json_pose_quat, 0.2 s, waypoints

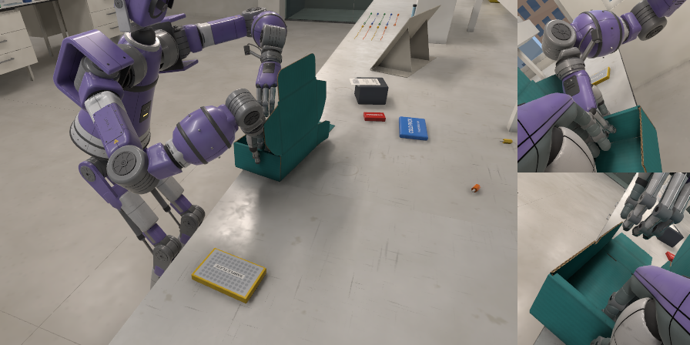R 493 -104 957, 0 0 -100, 8 100 0, 3, tips 16 38 123, 21 56 125, 4 55 124, -12 54 120. L 456 38 1041, 3 -12 -99, -22 97 -12, 40, tips 15 -19 124, 21 -74 126, 4 -75 126, -12 -75 122. Base. Camera 807 -912 1479, -31 78 -55, 94 35 -2
{"right": {"position": [0.493, -0.104, 0.957], "rotation": [0.000, 0.041, 0.999, 0.001], "gripper": 0.003, "thumb": [0.016, 0.038, 0.123], "index": [0.021, 0.056, 0.125], "middle": [0.004, 0.055, 0.124], "ring": [-0.012, 0.054, 0.120]}, "left": {"position": [0.456, 0.038, 1.041], "rotation": [0.009, -0.113, 0.992, -0.061], "gripper": 0.040, "thumb": [0.015, -0.019, 0.124], "index": [0.021, -0.074, 0.126], "middle": [0.004, -0.075, 0.126], "ring": [-0.012, -0.075, 0.122]}, "base": [0.000, 0.000, 0.000]}

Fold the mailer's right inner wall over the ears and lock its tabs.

{"right": {"position": [0.488, -0.115, 0.957], "rotation": [0.001, -0.002, 1.000, -0.003], "gripper": 0.000, "thumb": [0.019, 0.074, 0.103], "index": [0.019, 0.031, 0.112], "middle": [0.005, 0.043, 0.117], "ring": [-0.012, 0.052, 0.119]}, "left": {"position": [0.460, 0.048, 1.043], "rotation": [0.002, -0.100, 0.994, -0.039]}}
